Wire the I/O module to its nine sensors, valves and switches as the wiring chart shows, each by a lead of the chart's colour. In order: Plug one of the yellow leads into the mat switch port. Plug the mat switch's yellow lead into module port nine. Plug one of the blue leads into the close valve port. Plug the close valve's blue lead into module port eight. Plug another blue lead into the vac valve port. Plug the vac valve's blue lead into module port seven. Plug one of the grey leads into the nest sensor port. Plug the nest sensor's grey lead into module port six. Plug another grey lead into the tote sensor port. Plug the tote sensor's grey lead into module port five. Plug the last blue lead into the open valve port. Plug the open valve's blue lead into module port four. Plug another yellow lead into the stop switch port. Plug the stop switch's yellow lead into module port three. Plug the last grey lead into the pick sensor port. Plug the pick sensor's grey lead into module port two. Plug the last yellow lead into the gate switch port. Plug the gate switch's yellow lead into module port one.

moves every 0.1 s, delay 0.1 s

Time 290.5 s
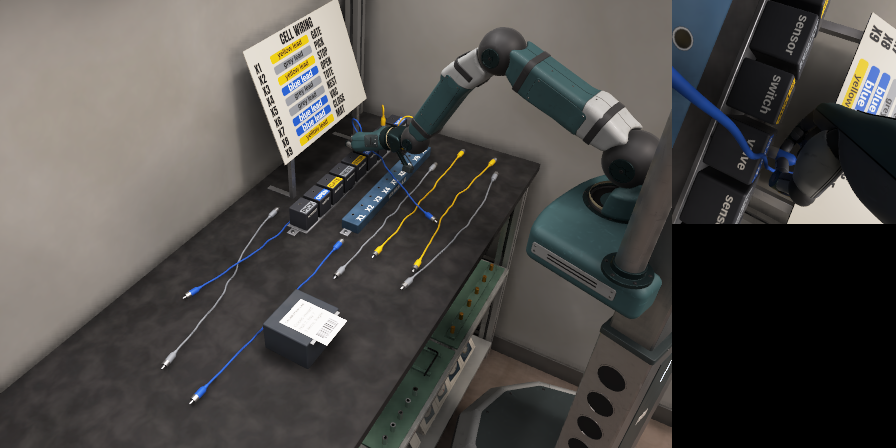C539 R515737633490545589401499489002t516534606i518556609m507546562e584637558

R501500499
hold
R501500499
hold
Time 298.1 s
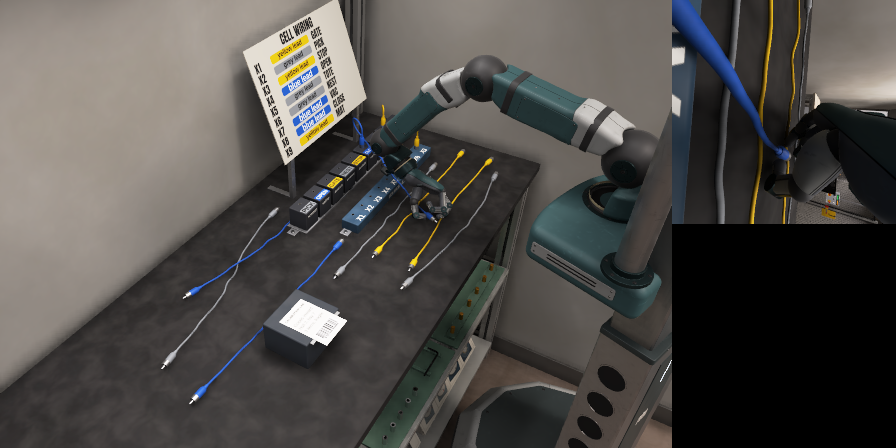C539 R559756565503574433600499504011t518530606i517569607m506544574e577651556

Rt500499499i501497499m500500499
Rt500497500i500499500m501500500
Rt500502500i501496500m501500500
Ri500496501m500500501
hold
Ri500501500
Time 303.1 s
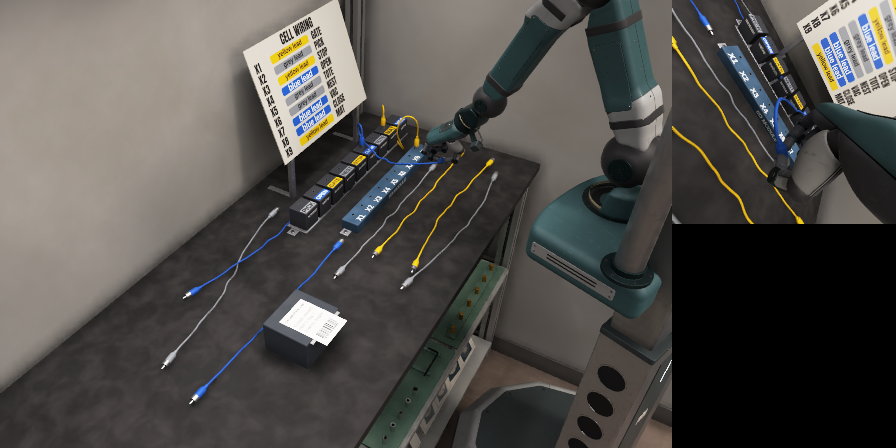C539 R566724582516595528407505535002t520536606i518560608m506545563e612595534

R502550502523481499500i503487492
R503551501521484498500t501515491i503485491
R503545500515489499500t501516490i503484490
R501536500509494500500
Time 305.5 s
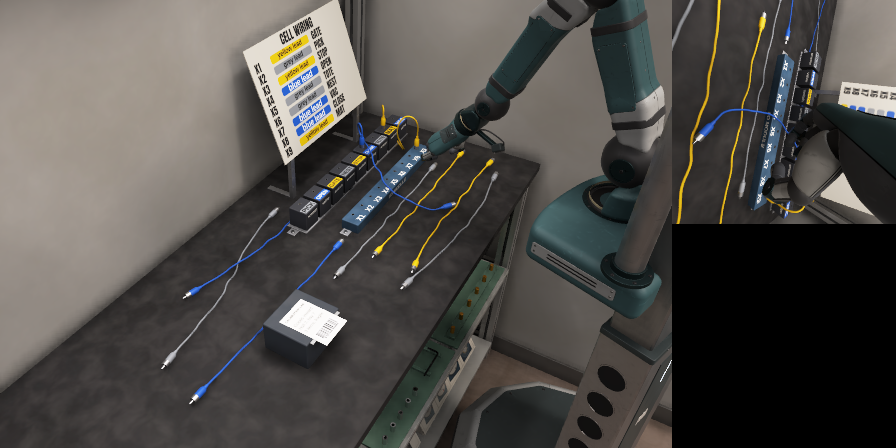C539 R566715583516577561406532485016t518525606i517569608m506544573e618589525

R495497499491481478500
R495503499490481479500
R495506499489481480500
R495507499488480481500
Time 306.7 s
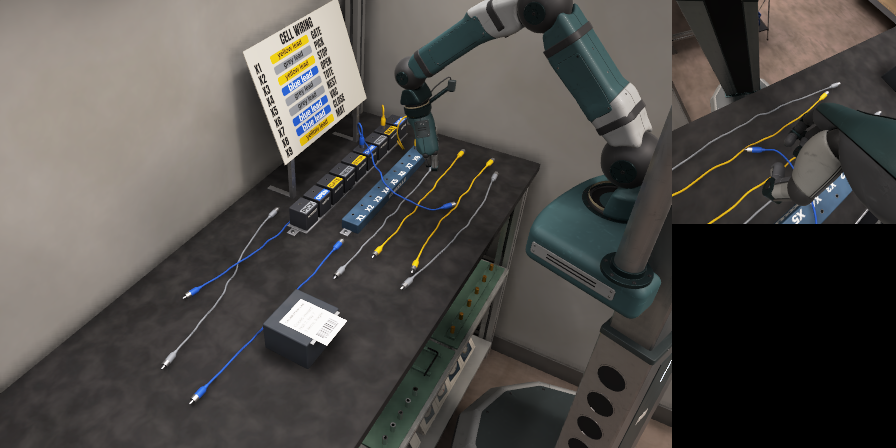C539 R561718580535585539503540409016t518525606i517569608m506544574e592612543

R496532499482486491500
R497536498485488493500
R497536498488491494500
R497535499490493495500
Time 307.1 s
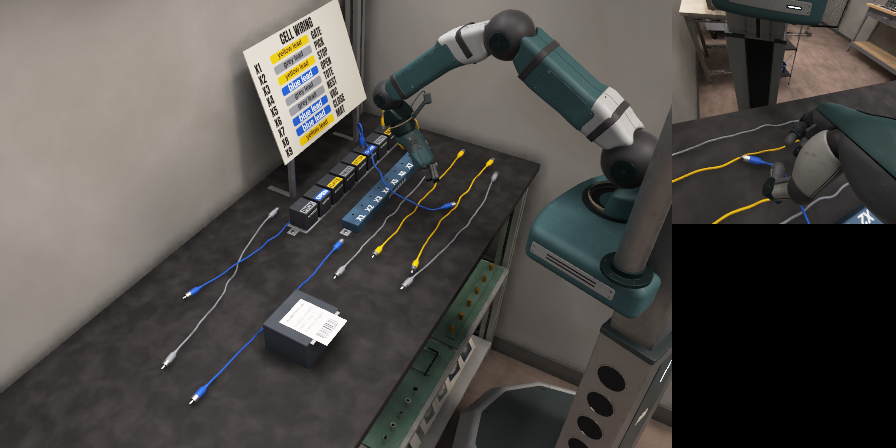C539 R559732579541588525526514405016t518525606i517569608m506544574e581631550

R498535500491494496500
R499531500492495497500
R499517499495497499500
R499505499
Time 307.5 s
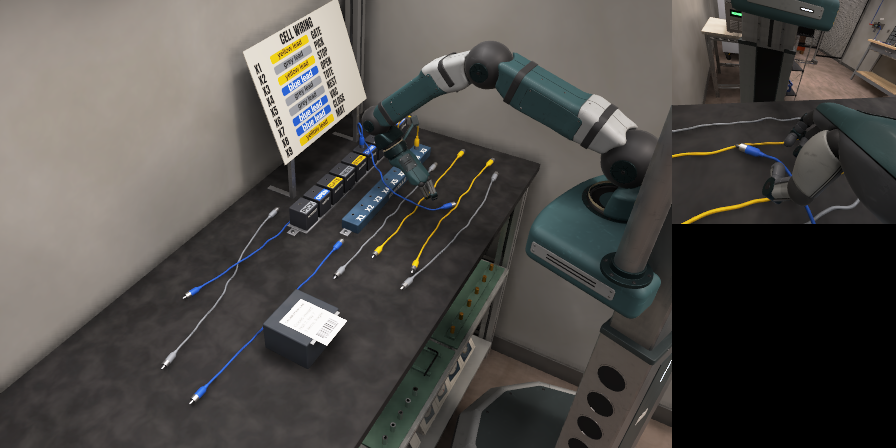C539 R559745579544588517534501406016t518525606i517569608m506544574e577644553

hold
hold
R509499495
R517499491500501500500
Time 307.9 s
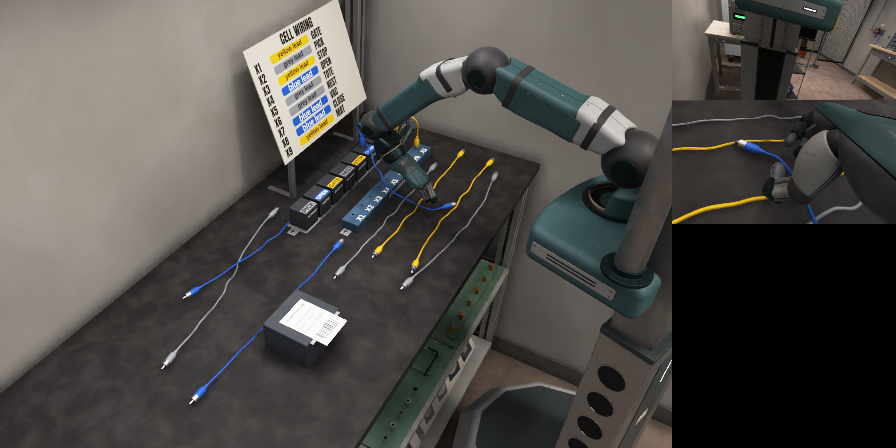C539 R558746578544588516535500406016t518525606i517569608m506544574e577645554

R514499493
hold
hold
hold
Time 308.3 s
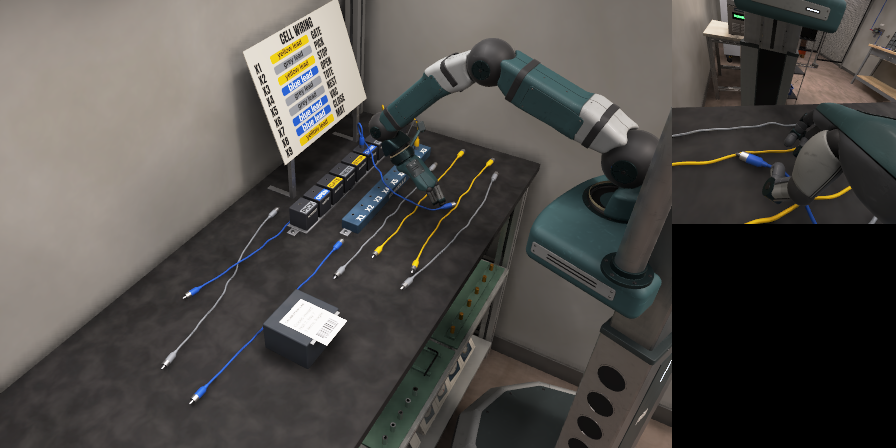C539 R563746576544588516534500406016t518525606i517569608m506544574e578641553

R511507503500503500500
R521514506500505500500
R522518507500505500500
R517519505500504500500
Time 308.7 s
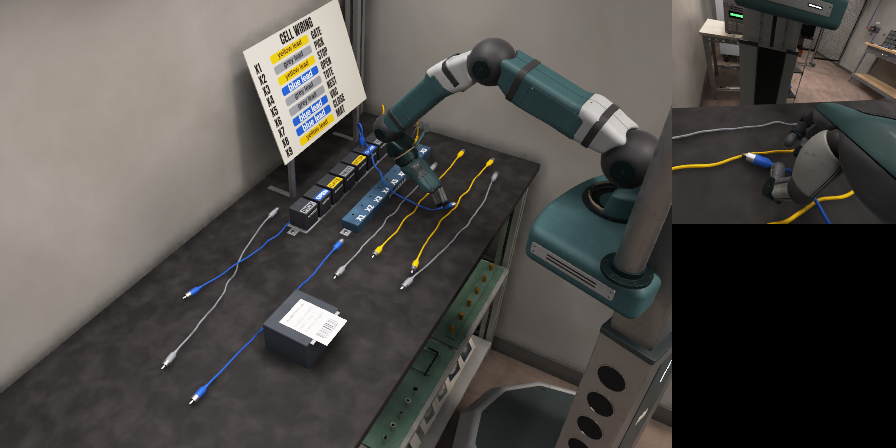C539 R569750578545588514530500404016t518525606i517569608m506544574e581642557

R510518503
R505516502500501500500
R502510500
R501504500
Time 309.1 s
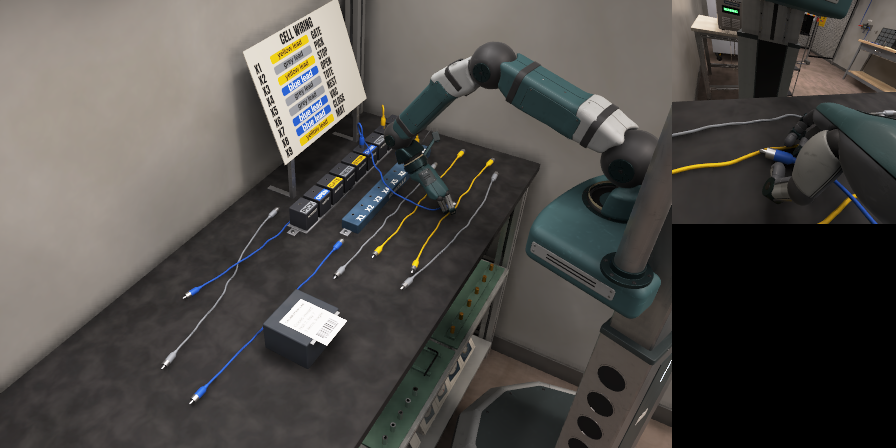C539 R573757579546588512526499404016t518525606i517569607m506544574e582646559

R500503500t499500500
Ri499500502
hold
hold
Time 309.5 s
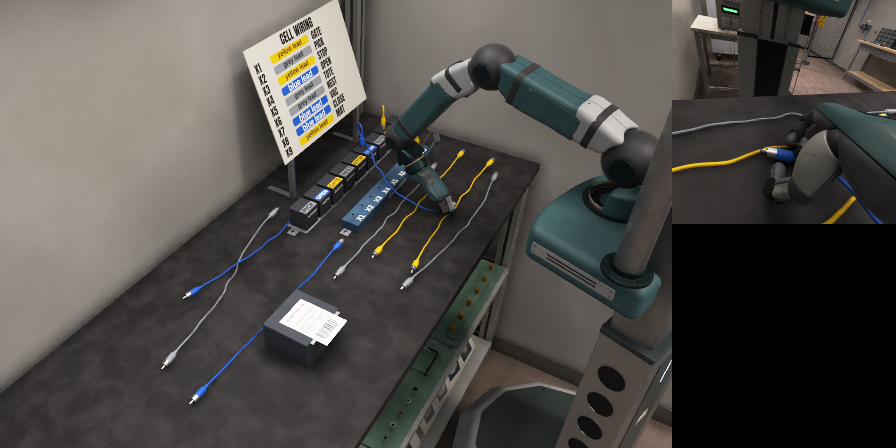C539 R573757579545588512526499404016t517525606i517569606m506544574e582646559

Rt501505500i500501502
hold
Ri500501501
R499503499501500500500
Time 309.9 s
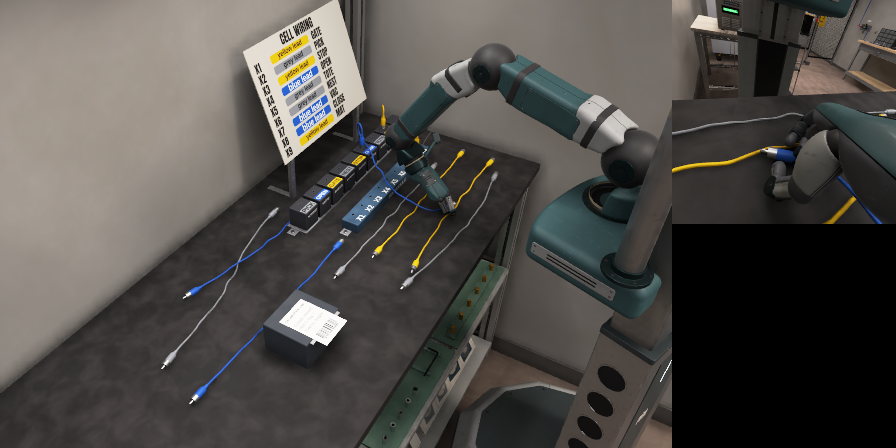C539 R573757579545588512526499404012t518529606i517569606m506544574e582646559

hold
Rt500501500i499501502
R499502500t500498499i500499501
Rt500504498i500494500m500500498
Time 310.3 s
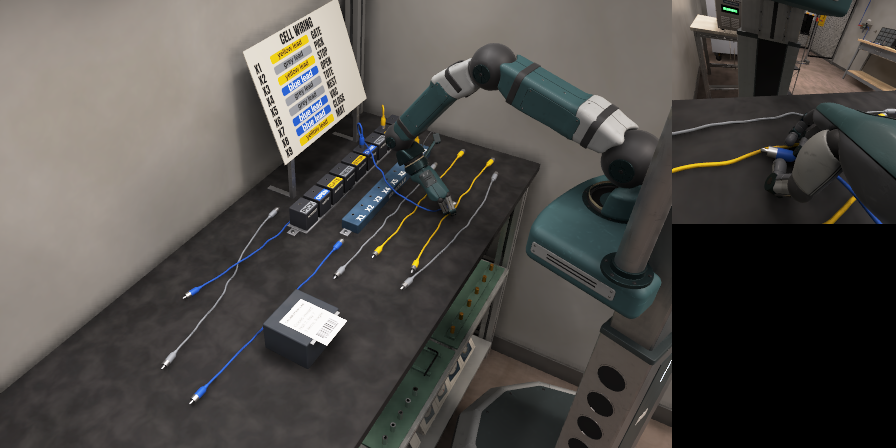C539 R573757579545588512526500403011t518530606i518569606m506544574e582646559

Rt501510495i502488497m500500497
Rt501515493i502485494m500500497
Rt500499502i499505502m500500502
Rt500497502i500500502m500500502
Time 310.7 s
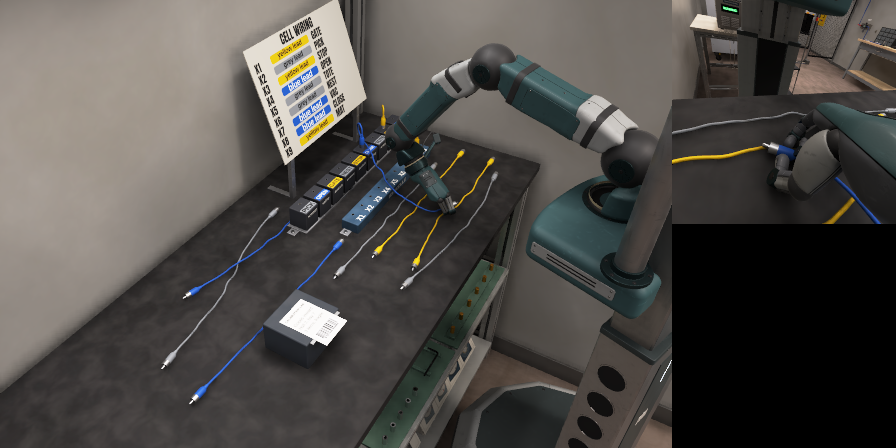C539 R573757579545588512526500403001t518536603i519561604m506544571e582646559

Rt500503499i501494500m500500499
Rt501512494i502487496m500500497
R500500500t501514493i502486495m500500497
R500494500t501514493i502486494m500500497
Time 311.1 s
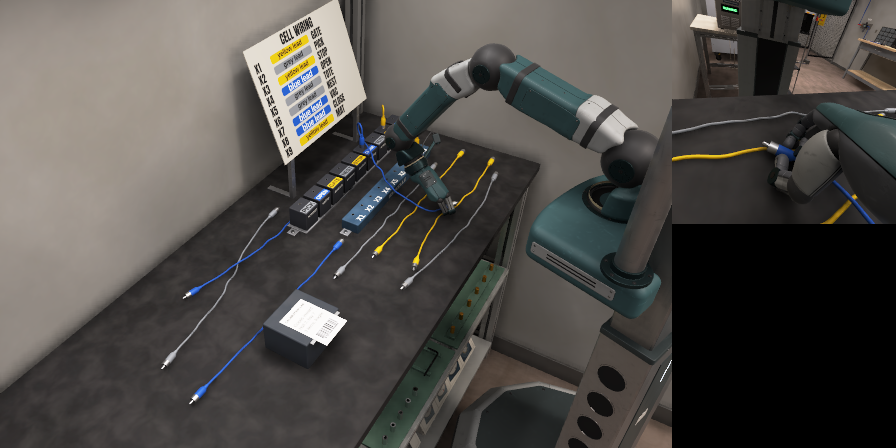C539 R573757579545588512526500403000t518536604i519560605m506544571e582646559

R500486500m500500497
R500475500t501514492i502486493m500500497
R500471500t502515491i499486492m500500497
R500480500i498486492m500500497
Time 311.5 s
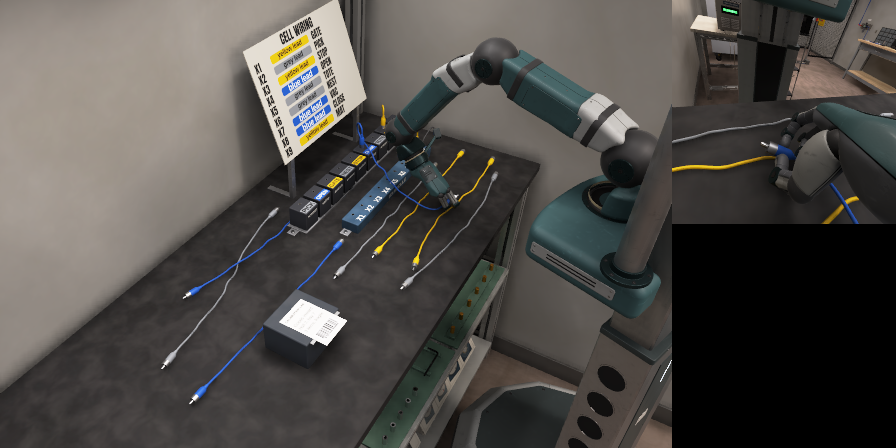C539 R573750579545588512526500404000t517537605i523559607m506544567e583639558

R500493500
Rt502515491m500500497
R500500500
R500495500502501501500
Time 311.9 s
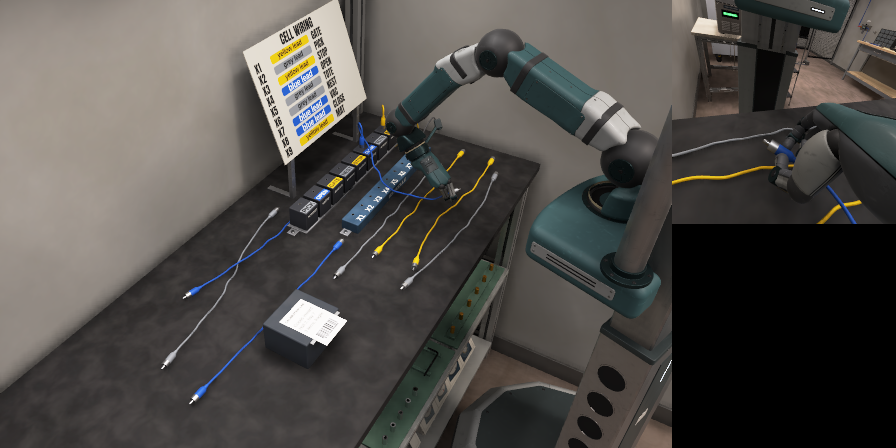C539 R573746579545588512526500404000t518537605i518559607m507544565e584638557

R498473501510504505500i503485491m500501499
R497451502518508509500
R498447504522511512500
R498457508523514513500
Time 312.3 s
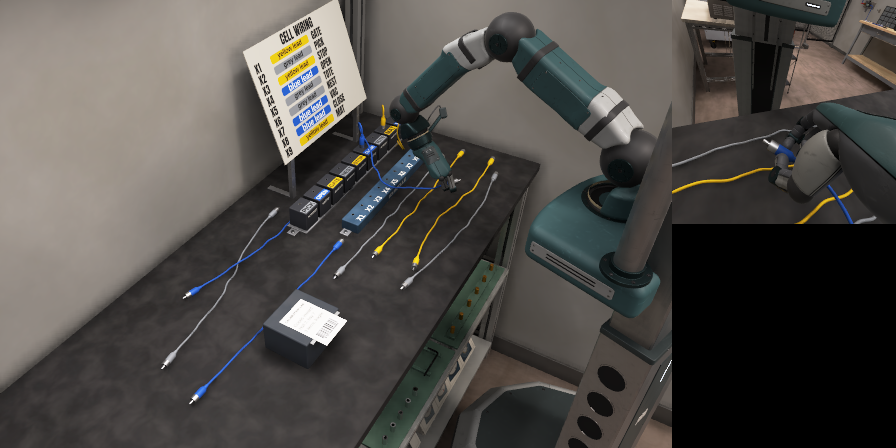C539 R571733580538589525517520404000t518537605i519559607m506545563e592617549

R497472514522515514500t500514492
R496483517521516515500
R497489517520517515500
R498493518519517516500
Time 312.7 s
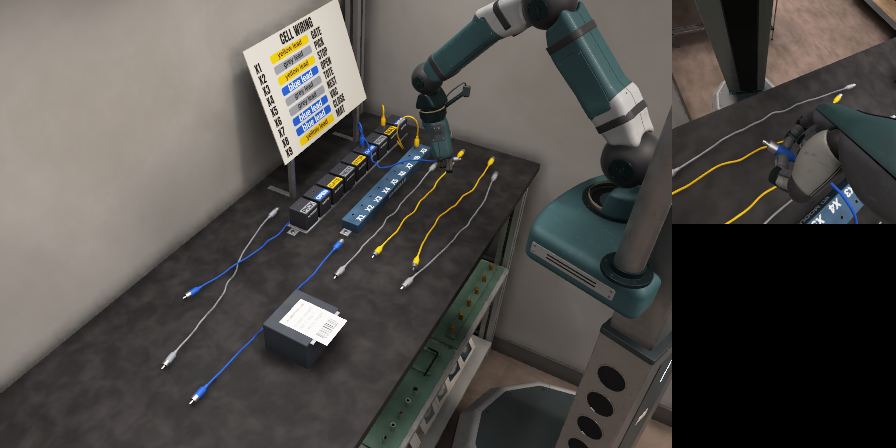C539 R569722586528584546488551415000t518537605i519559607m506545563e603603541

R497494519519517517500
R497494519518517518500
R497495518517517519500
R497495518517517520500
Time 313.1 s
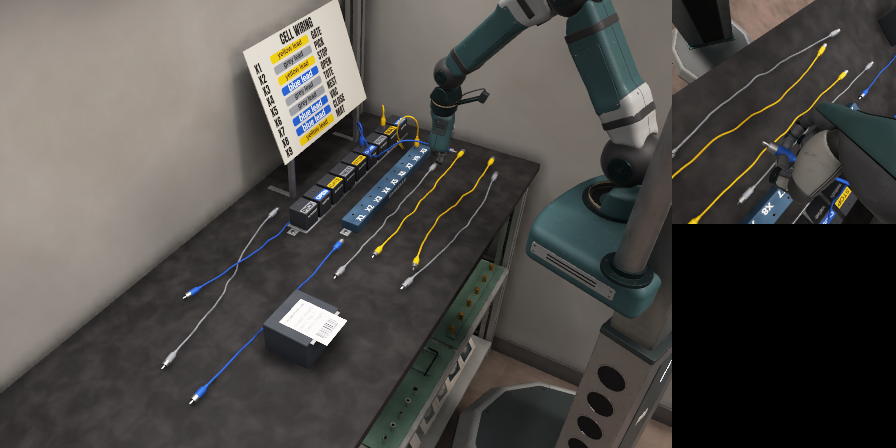C539 R568719594522577560458563435000t517537605i519559607m506545563e609598538

R496495518516516521500
R496495518516515521500
R496495518515515522500
R496496519514514523500
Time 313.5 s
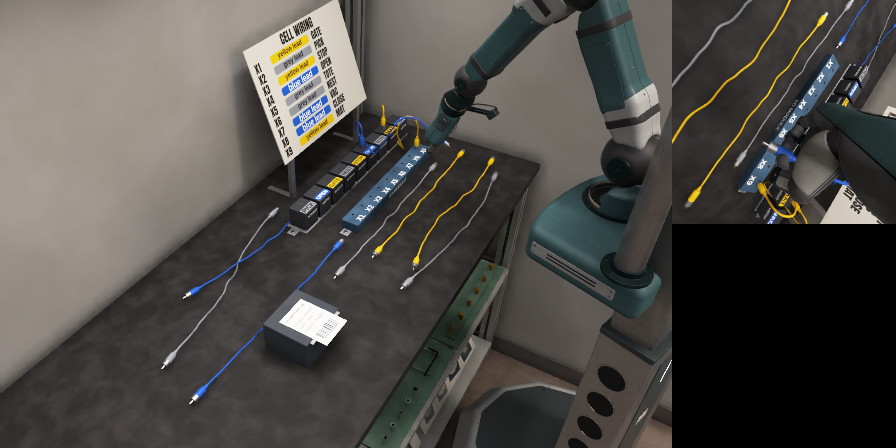C539 R566716602516567572426557464000t517537605i519559607m506545563e614595535

R494498521514514524500t499514492i502484490
R491502524514512525500
R483510531513510524500
R476518537512508523500
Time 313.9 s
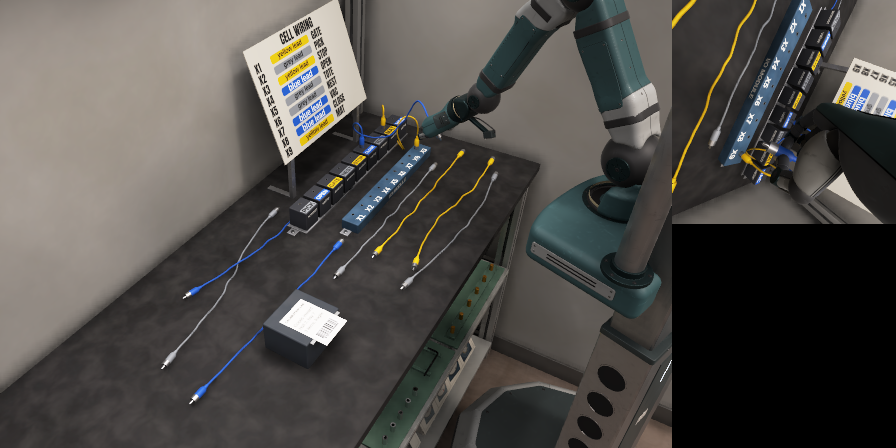C539 R563715614510555583404527493000t515537605i520559607m506545563e610600543

R473526538510506519500
R475531533507504513500
R483532524504502508500
R491531516502501504500
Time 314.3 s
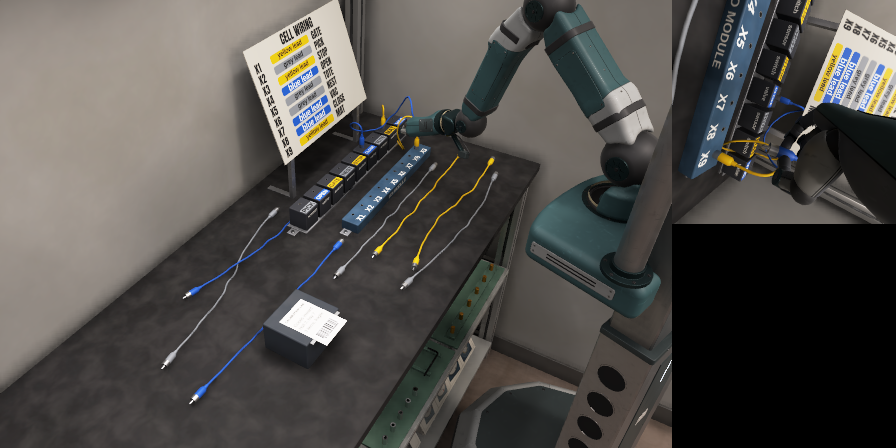C539 R552726629504547588400502504000t514537605i520559607m506545563e600617557

R497531511501501501500
R499528507
R500518503
hold
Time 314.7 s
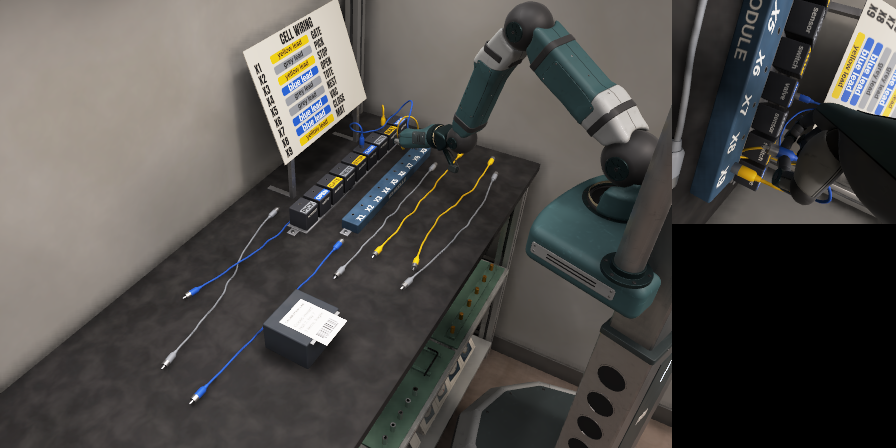C539 R551737634505546589400500505000t514537605i520559607m506545563e597627563

hold
hold
R498504503
R496507505
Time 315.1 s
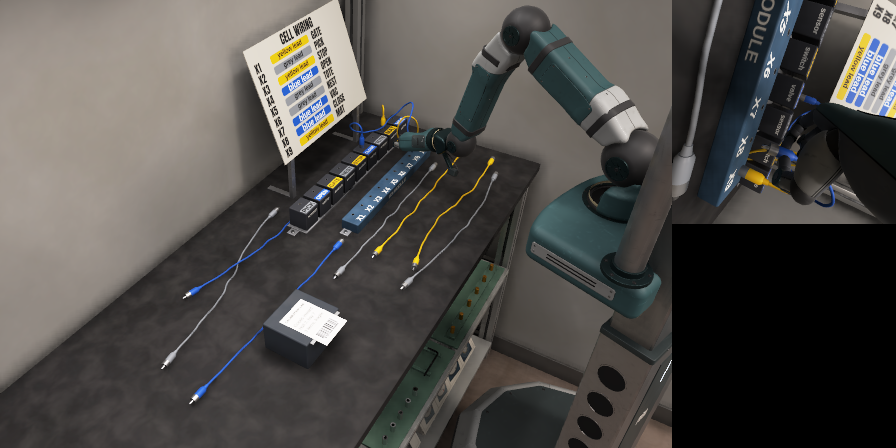C539 R551738634505546589400500505000t514537605i520559607m506545563e596628563

R496508506
R496508505
R498508502
R500506499
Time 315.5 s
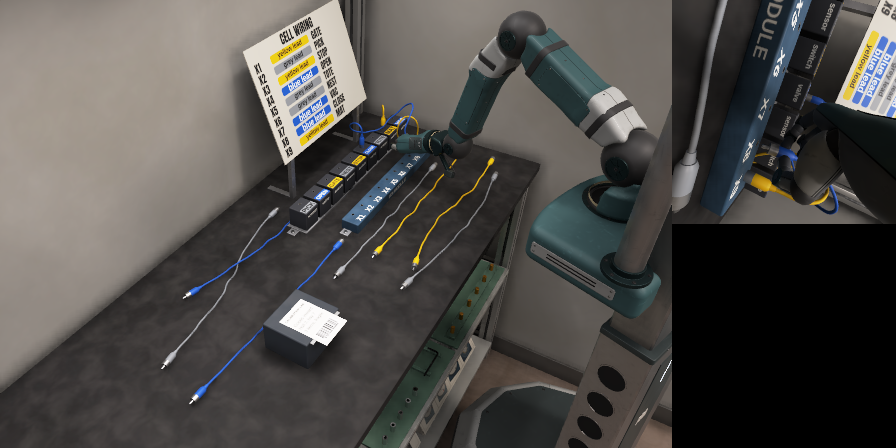C539 R549742636505546589400500505000t514537605i520559607m506545563e595632565

R501504498
hold
R502501498
R504501496500500500500
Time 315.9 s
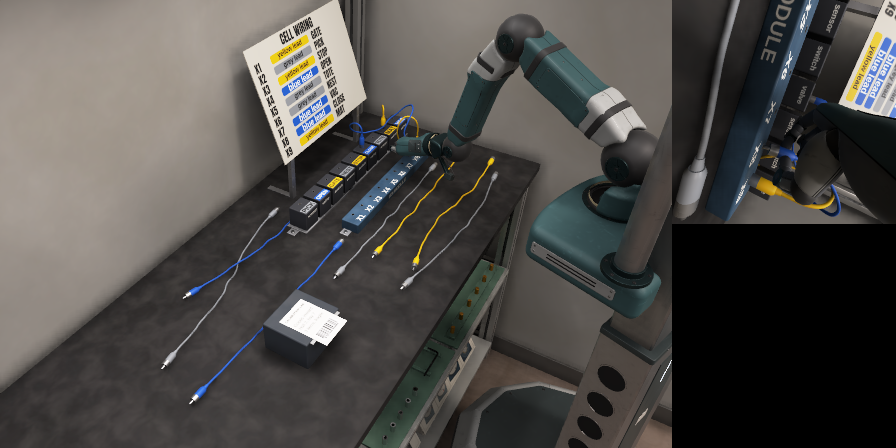C539 R550743636505546589400500505000t514537605i520559607m506545563e595633565

R505501495
R505501495500500500500
hold
hold
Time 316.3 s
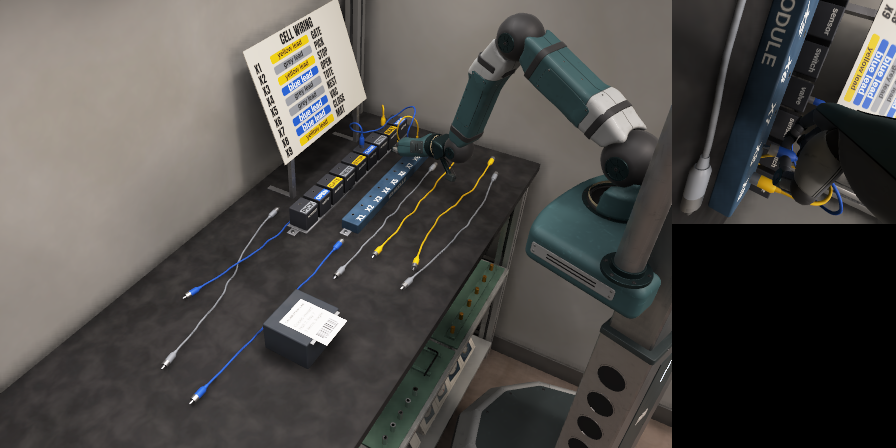C539 R551743634504545589400500505000t514537605i520559607m506545563e595632565

hold
R503502497
R505502497
R505506497
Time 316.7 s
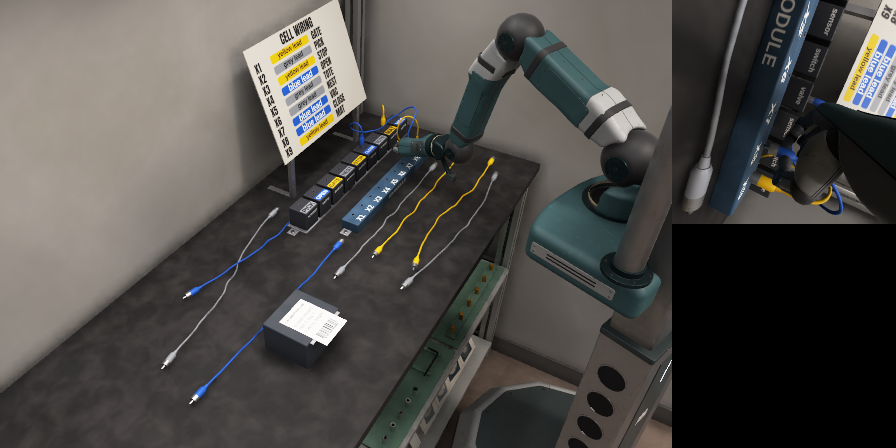C539 R551742634504545589400499505000t514537605i519560608m506545563e595632565

R503510498
R503513498t502512493i503483488
R503514498
R503512498
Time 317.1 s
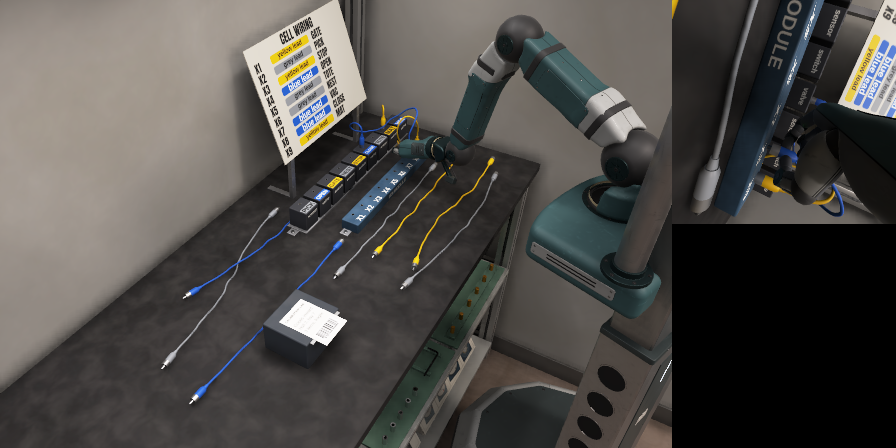C539 R551744634504545589400499506000t513538605i519560608m506545563e595634565

R502508499t507514492i504484491
R502502499
R502498499
R502498499
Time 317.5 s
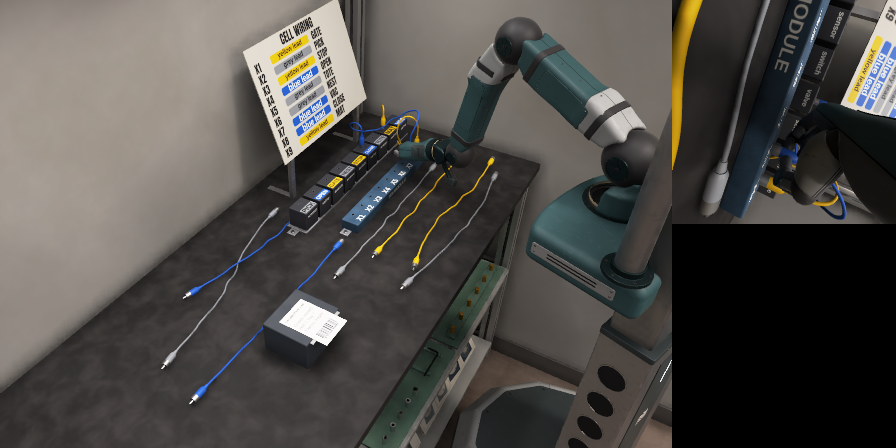C539 R552745634505545589400499506000t515537605i518560608m506545563e595634565

hold
R501499499500500500500
hold
Rt502511494i503488493
Rt501504498i501495498
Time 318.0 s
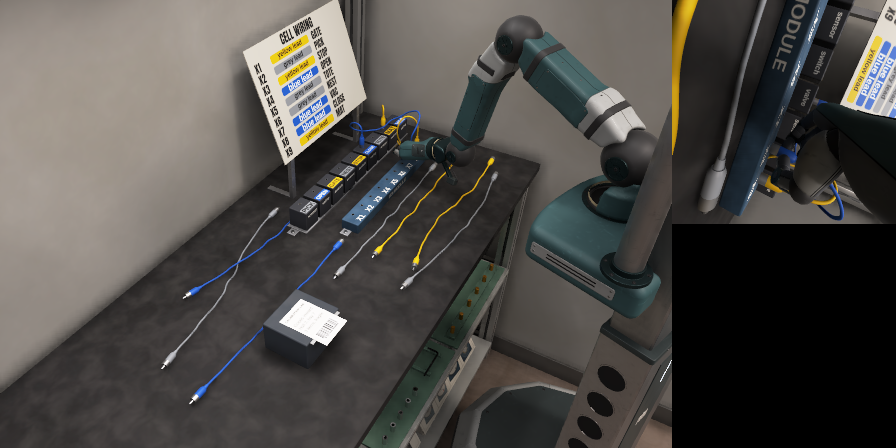C539 R552745634505545589400500505000t516537605i518560608m506545563e595634565

Rt500499500i500501500
Rt500497501i499503500
R501500500t500495501i499505500
Rt500489501i499509499m500499505
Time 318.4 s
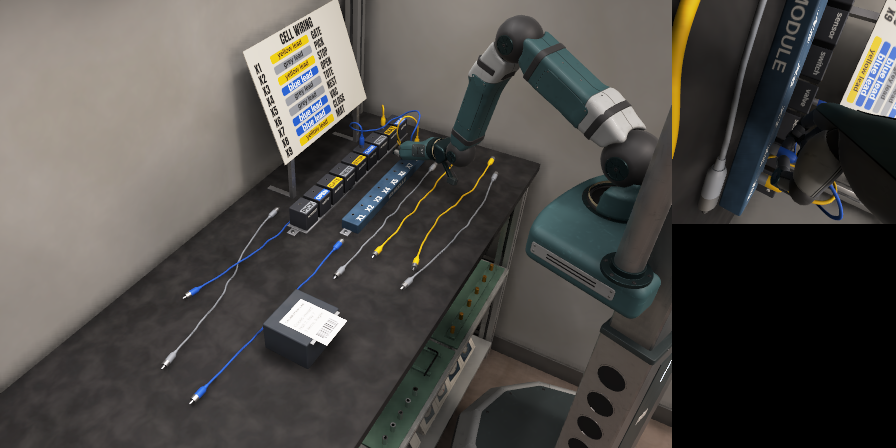C539 R552745633505545589400500505003t516535606i518563608m506545563e595633565

Rt501491500m500498507
Rt501493500i499504499m500499509
hold
Ri500499500m500501505
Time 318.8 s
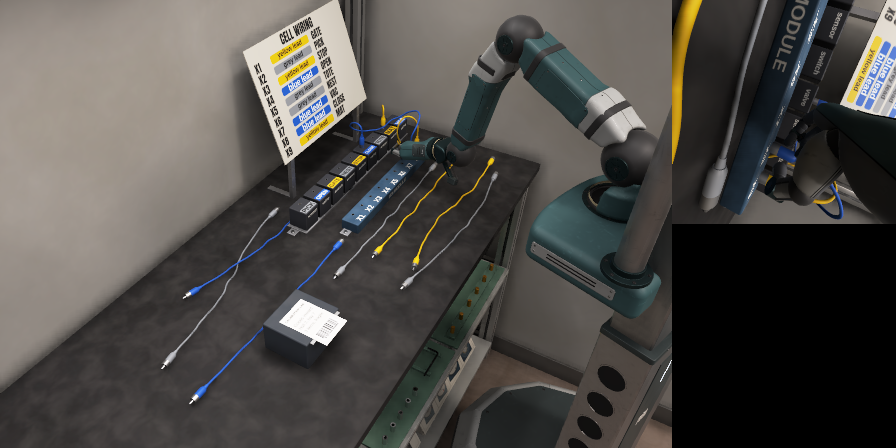C539 R552745633505545589400500506016t517526606i517570607m506543570e595633565

R500499498
R499495487500498500500
R498488475500497500500
R497476466500496500500
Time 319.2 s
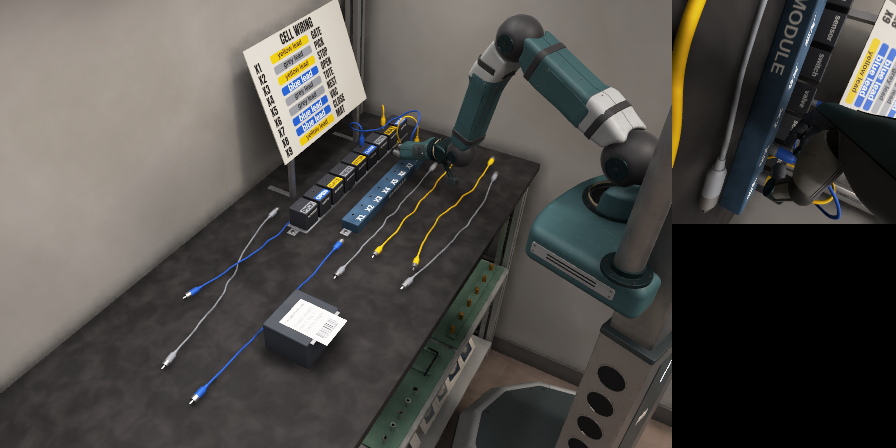C539 R552743630503545589400500504016t517525606i517569607m506544574e594630563

R497466462500495500500
R495457461498495501500
R492451462495496502500
R485449464490497503500
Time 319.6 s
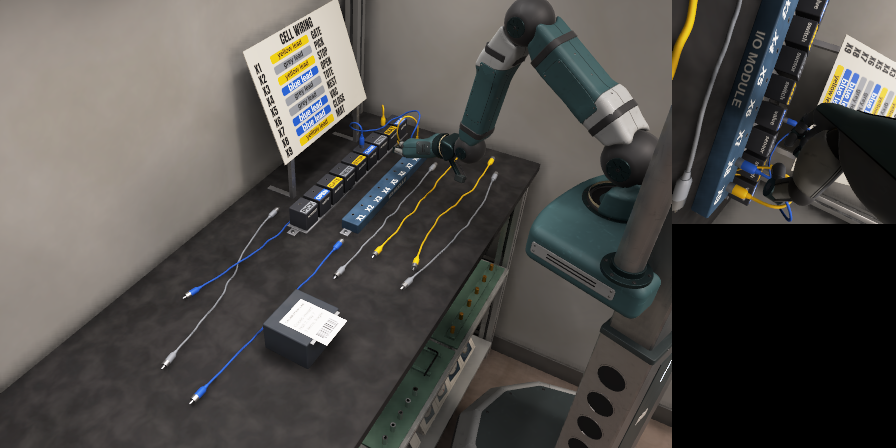C539 R550728613497547588400499497016t517525606i517569607m506544574e598612550

R477452465486498505500
R469465461480499506500
R463480455476500506500
R459494452474501505500
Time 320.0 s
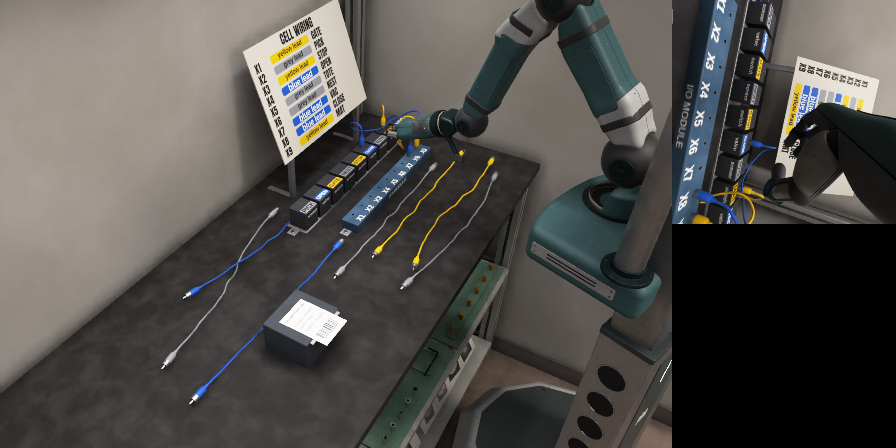C539 R541712599491563577400492495016t517525606i517569607m506544574e604600537

R457504451474503504500
R457508451474504502500
R457509450475505501500
R458511450476505500500
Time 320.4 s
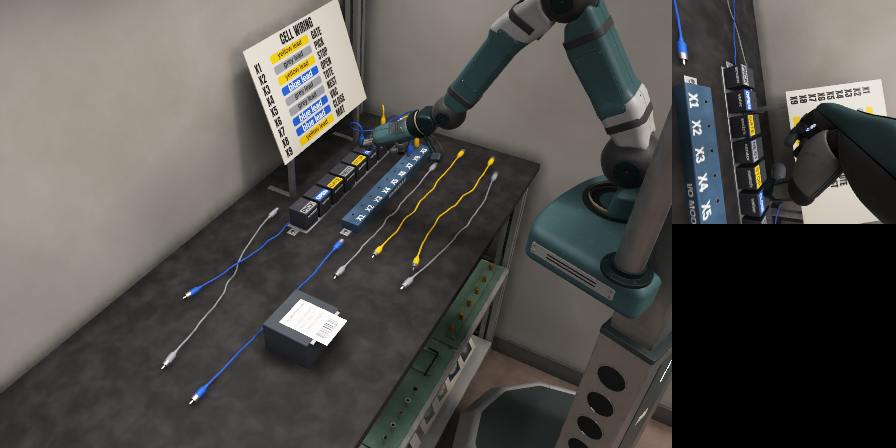C539 R522714576490588546401487505016t517525606i517569607m506544574e600598527

R460515453478506498500
R465521459482506498500
R471527466486505498500
R478531474490504498500
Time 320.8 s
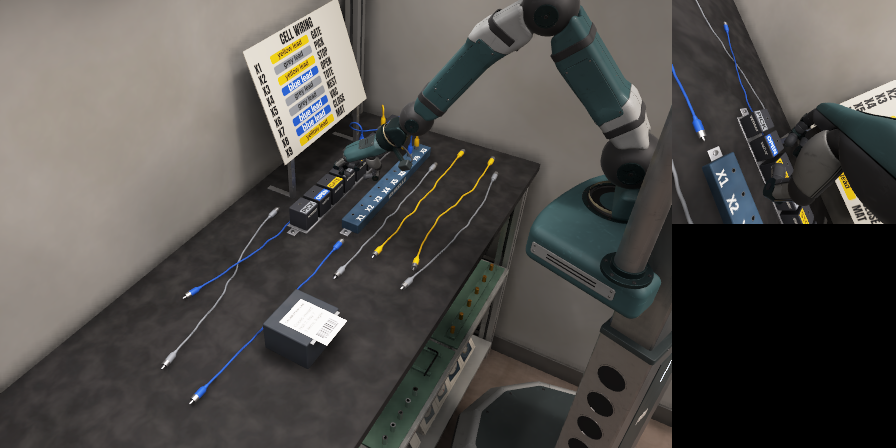C539 R507722557496598519402493517016t517525606i517569607m506544574e589605524

R484532480492504499500
R488532484494503499500
R489532486495502499500
R490533488496502499500
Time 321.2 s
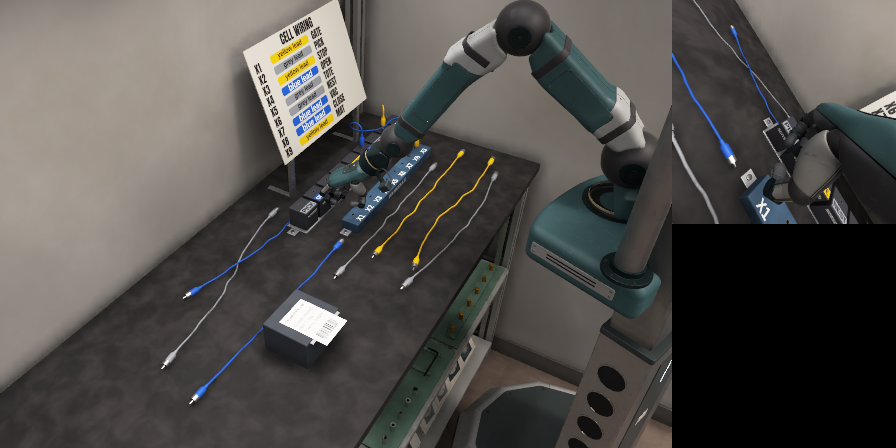C539 R502734549499600509403497522016t517525606i517569607m506544574e581612524

R491531489496502499500
R495519493497502500500
R498506497
hold
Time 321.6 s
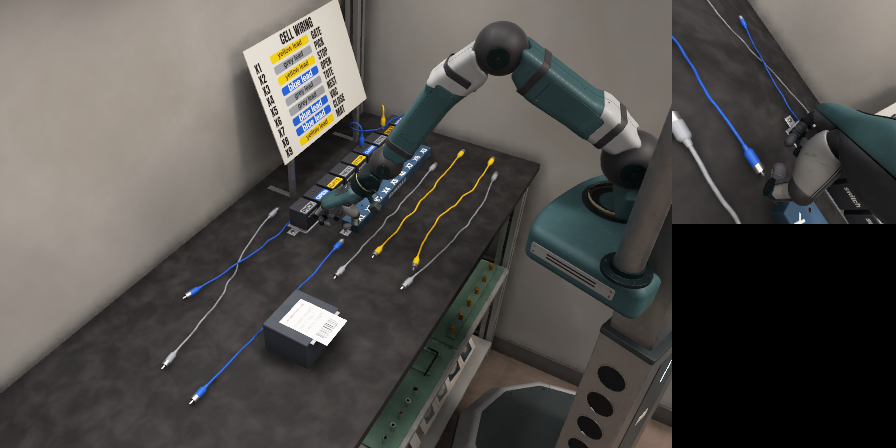C539 R498746545501600503403500526016t517525606i517569607m506544574e574621524

hold
R502476501
R504453503
R510447507500502500500
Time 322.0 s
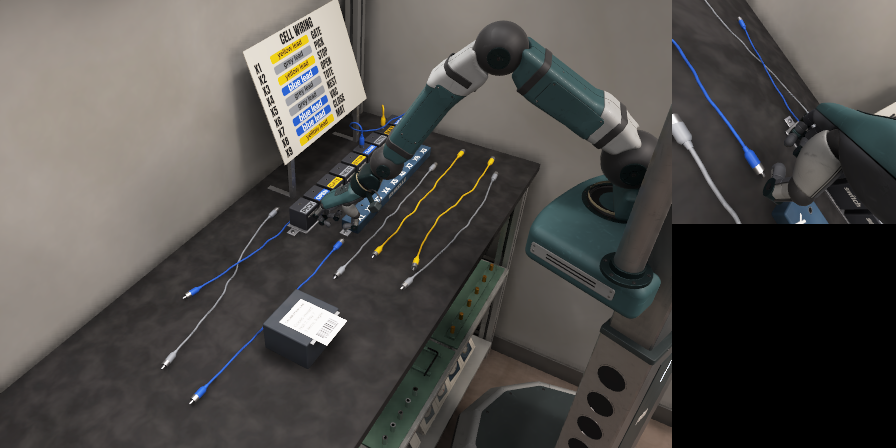C539 R498739545501600503403500526016t517525606i517569607m506544574e579614523

R516460512500503500500
R518492515500504499500
R518522516500504499500
R513534512500503500500
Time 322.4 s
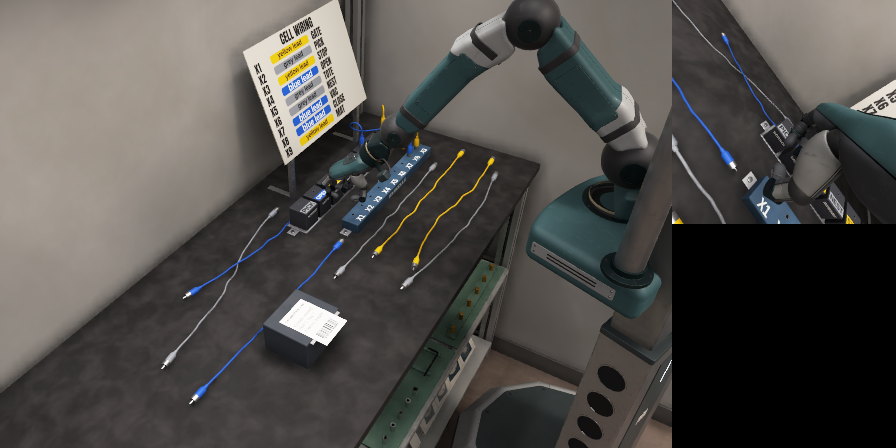C539 R505729550501600503405500530016t517525606i517569607m506544574e585609525

R508532507500502500500
R504519503
hold
hold
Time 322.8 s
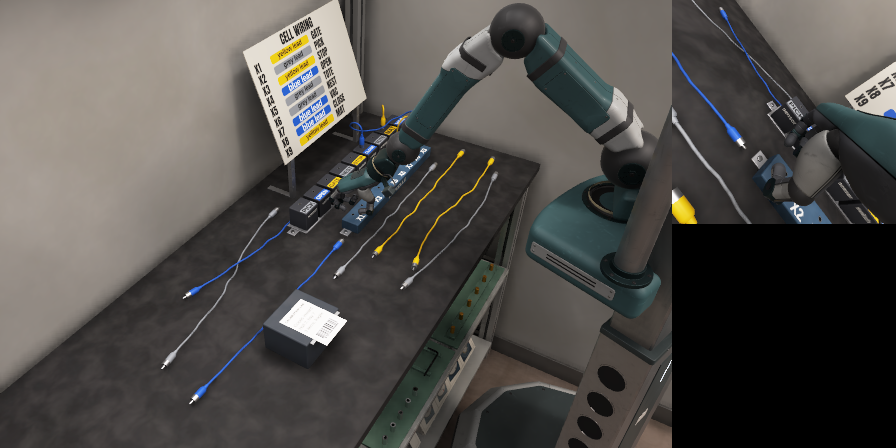C539 R508740553501600503405500532016t517525606i517569607m506544574e581614527

hold
R492510490500497500500
R484520479500495500500
R480525475500494500500
